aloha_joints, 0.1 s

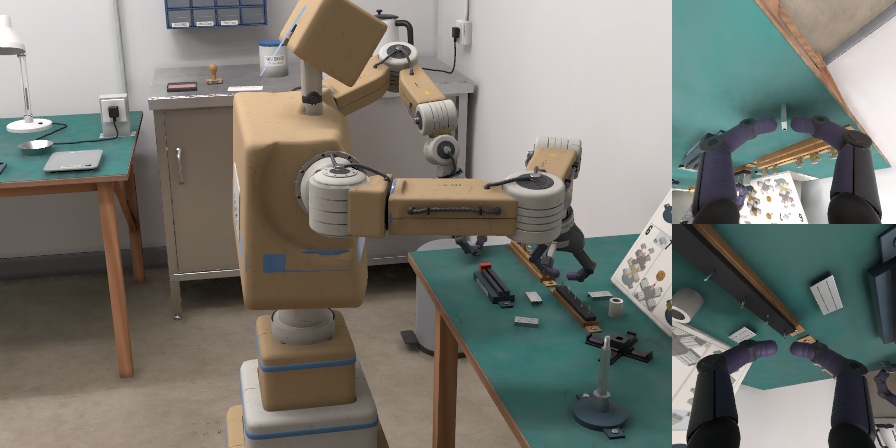R joints 92 21 -82 86 -72 -9 14, 504 -84 42, 28 33 -90, -76 65 0, 12, tips 0 -15 130, 0 14 130. L joints 114 31 -119 122 -49 -12 45, 409 152 12, 30 -26 -92, 66 75 0, 13, tips 0 15 130, 0 -15 131. Torso joints 385. Base. Camera -156 -1520 729, 14 93 -35, 99 -16 -2
[1.994, 0.545, -2.085, 2.131, -0.859, -0.203, 0.787, 0.11, 0.000, 0.015, 0.130, 0.000, -0.015, 0.131, 1.612, 0.359, -1.435, 1.509, -1.263, -0.152, 0.241, 0.10, 0.000, -0.015, 0.130, 0.000, 0.014, 0.130, 0.385, 0.000, 0.000, 0.000]

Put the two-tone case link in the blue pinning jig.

[1.991, 0.545, -2.087, 2.131, -0.858, -0.207, 0.786, 0.11, 0.000, 0.015, 0.130, 0.000, -0.015, 0.131, 1.613, 0.359, -1.435, 1.508, -1.264, -0.152, 0.241, 0.10, 0.000, -0.015, 0.131, 0.000, 0.014, 0.130, 0.386, 0.000, 0.000, 0.000]
